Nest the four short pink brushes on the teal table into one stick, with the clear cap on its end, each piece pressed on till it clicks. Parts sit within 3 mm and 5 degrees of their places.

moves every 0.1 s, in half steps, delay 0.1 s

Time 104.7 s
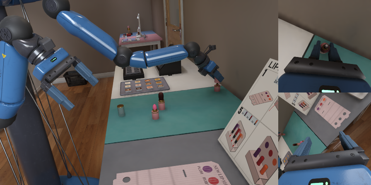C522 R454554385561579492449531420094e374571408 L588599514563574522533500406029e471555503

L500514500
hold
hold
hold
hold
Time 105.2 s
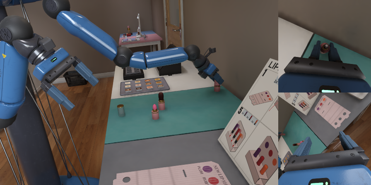C522 R454554385561579492449531420094e374571408 L588601514563574522533500406029e471555503

L498512500498500502500
L498524500499500504500
L498530500499500506500
L498544500499500508500
L498554500499500510500
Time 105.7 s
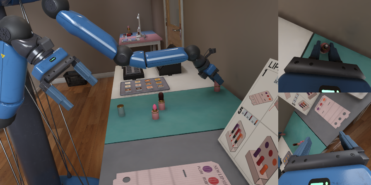C522 R453553385561578492449531420094e374571408 L588602514563575522533500406029e473553503

L496564501
L494566501
L496562501
L498548500497500510500
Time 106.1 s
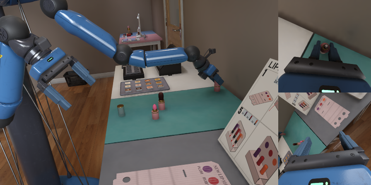C522 R452553385562578492449532420094e374571409 L588602514563574523533500406029e473553503

L498532500497500508500
L498512500499500504500
L500494500498500502500
L500480500498500500500
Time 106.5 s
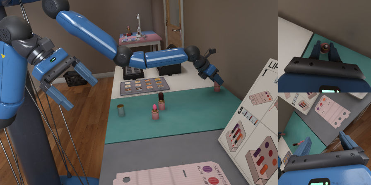C522 R454554385561579492449531420094e374572408 L588602514563575522533500406029e472555503

L500468500
L498478500
hold
hold
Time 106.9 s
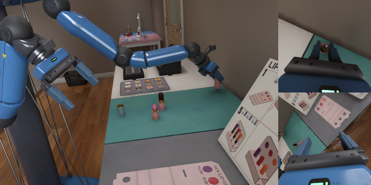C522 R454554385561579492449531420094e374571408 L588598513563575522533500406029e472555503

L500500500
hold
hold
L498506500
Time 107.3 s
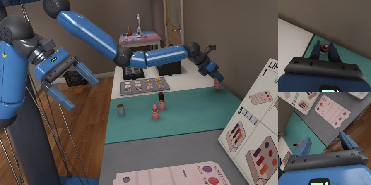C522 R454554385561579492449531420094e374571408 L589598514563575522533500406029e472555503

L498514500
L500518500
L500516500500500500527
L500508500
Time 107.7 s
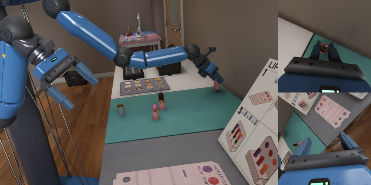C522 R454554385561579492449531420094e374571408 L588601514563575522533500406029e472555503

hold
hold
hold
hold
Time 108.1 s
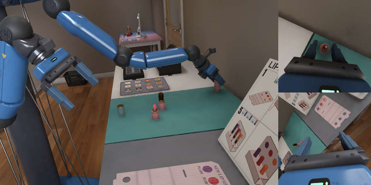C522 R454554385561579492449531420094e374571408 L588602514563575522533500406056e472555503

hold
hold
L481494493
L460486486500502500500
L438478475500504500500
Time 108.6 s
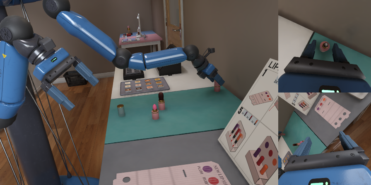C522 R454554385561579492449531420094e374571408 L584600512563575521533500405056e467559503

L422472465500504500500
L415474456500506502500
L414474450500510502500
L415476445500512502500
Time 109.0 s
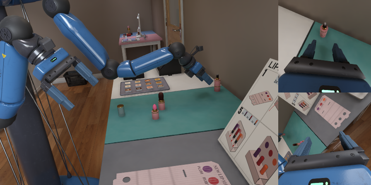C522 R454554385561579492449531420094e374571408 L566594502564575518527500404056e452570500

L417478441500512502500
L417478439500512502500
L415478441500512502500
L417476441500512502500
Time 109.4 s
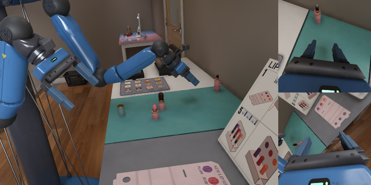C522 R454554385561579492449531420094e374571408 L547589489564576512518500402056e438576498

L417476441500512502500
L417478439498512502500
L417480439498512502500
L417486439500512502500
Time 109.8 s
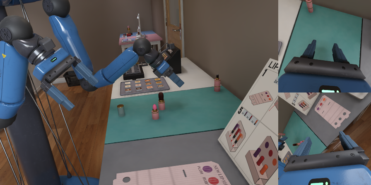C522 R454554385561579492449531420094e374571408 L529584476564576506509500400056e426580498

L415494439500512502500
L415508439499512504500
L419522441498512502500
L423536444500512502500
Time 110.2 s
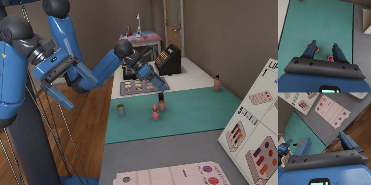C522 R454554385561579492449531420094e374571408 L510585463564577500500500400056e415581500

L430542449500512502500
L446534461498510502500
L464524475
L482512486500502500500
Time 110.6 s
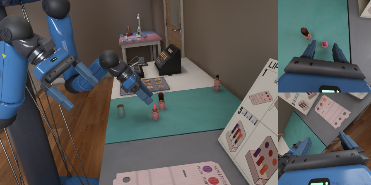C522 R454554385561579492449531420094e374571408 L498593454563578496494500400056e407582505

hold
hold
hold
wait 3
L508514501
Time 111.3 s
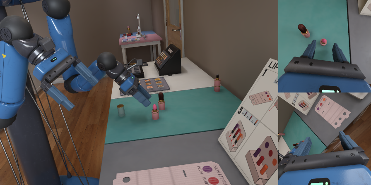C522 R454554385561579492449531420094e374571408 L497593454563578496493500400056e407582505

L516530500
L522544499500500502500
L526552498
L524546499
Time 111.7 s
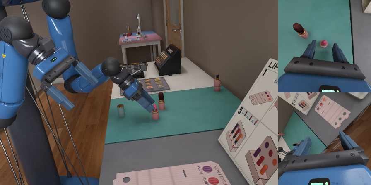C522 R454554385561579492449531420094e374571408 L502603454562578496493500400056e407582505

L520536499
L514528500
L510520501
L506510499
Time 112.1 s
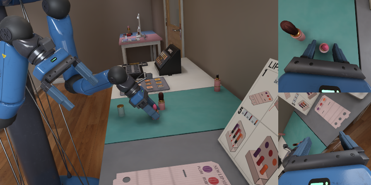C522 R454554385561579492449531420094e374571408 L505609454562578496493500400056e408582504

hold
hold
L498498500500502500460
L498498500500502500460
L500500500500500500460
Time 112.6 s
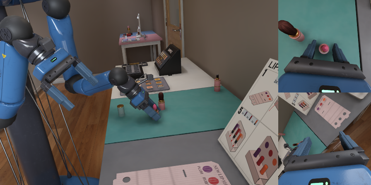C522 R454554385561579492449531420094e374571408 L506610453562578495492500400056e408582504

hold
L500500500500500500460
hold
hold
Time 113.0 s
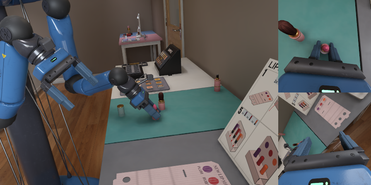C522 R454554385561579492449531420094e374571408 L506610453562578495493500400028e408582504

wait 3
L507482503500498500500
L515462508500496500500
L537450517500492500500
L559446528500488500500
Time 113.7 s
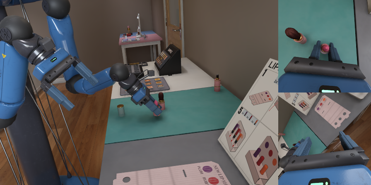C522 R454554385561579492449531420094e374571408 L510603455562578497496500400028e412582502

L574448536500486500500
L580454537500486500500
L580454537500486500500
L580454539502486500500
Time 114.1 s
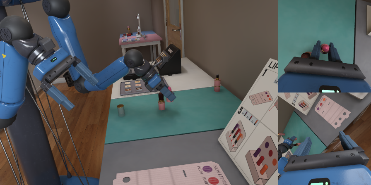C522 R454554385561579492449531420094e374571408 L527592463562578504506500400028e426579495

L581458543502486498500
L579462547500486498500
L576468554500486500500
L575476560500486500500
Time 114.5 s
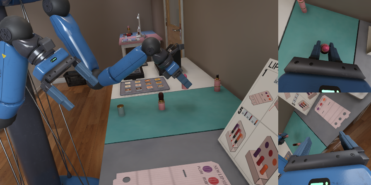C522 R454554385561579492449531420094e374571408 L545584474561578511517500401028e442574492

L570486569500486500500
L565492576500486498500
L564496578500486498500
L562498578500486500500
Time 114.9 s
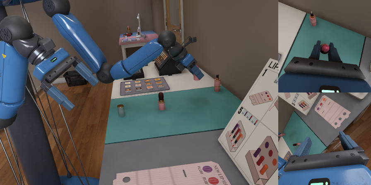C522 R454554385561579492449531420094e374571408 L560582491560578517528500404028e454568495

L559498574500486500500
L554498569502488498500
L542500555502490500500
L527500537500492500500
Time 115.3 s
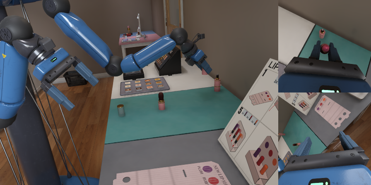C522 R454554385561579492449531420094e374571408 L572582506558578523537500407028e463562500

L512498516
L503498504
hold
hold
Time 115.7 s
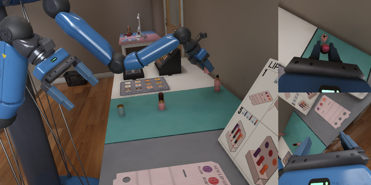C522 R454554385561579492449531420094e374571408 L574582508558578524538500408028e464561500

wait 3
L517498506
L536498513
L551498521
L556502524
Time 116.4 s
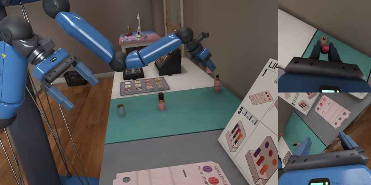C522 R454554385561579492449531420094e374571408 L579582510557578524538500408028e470556501

L547514520
L532526512
L515532506
L504530501
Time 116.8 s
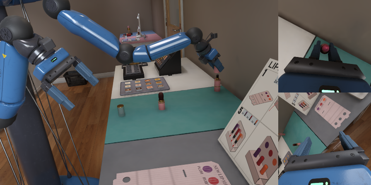C522 R454554385561579492449531420094e374571408 L589586514558578524538500408028e476550503

L500528500
L498528500
L498528500
L498530500500500502500
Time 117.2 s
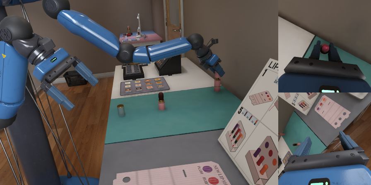C522 R454554385561579492449531420094e374571408 L589592514558578524538500408029e475551503

L498542500499500506500
L500554500497500508500
L500550500
L498562500499500508500
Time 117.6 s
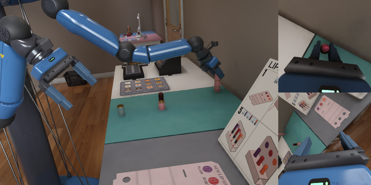C522 R453553385562578492449531420094e374571408 L589594514557579524538500408028e477549503

L498564500
L498562500
L500548500497502508500
L500532500499500506500
